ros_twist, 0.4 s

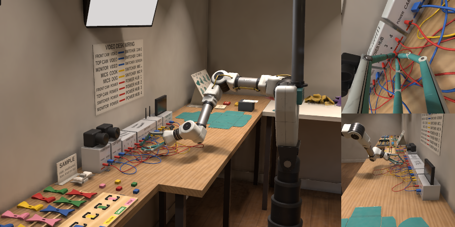R 757 -22 39, 90 1 -43, -43 -1 -90, 7, tips 0 -16 201, 7 2 200, -5 2 200. Base. Camera -152 1937 717, 35 -91 -22, -93 -36 0

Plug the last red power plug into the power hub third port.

twist: {linear: {x: 0.028, y: -0.002, z: 0.003}, angular: {x: 0.00, y: -0.07, z: 0.09}}
gripper: {position: 0.000}
thumb: {thumb_x: 0.000, thumb_y: 0.000, thumb_z: 0.000}
index: {index_x: 0.000, index_y: 0.000, index_z: 0.000}
middle: {middle_x: 0.000, middle_y: 0.000, middle_z: 0.000}
cmd_vel: {linear: {x: 0.000, y: 0.000}, angular: {z: 0.000}}
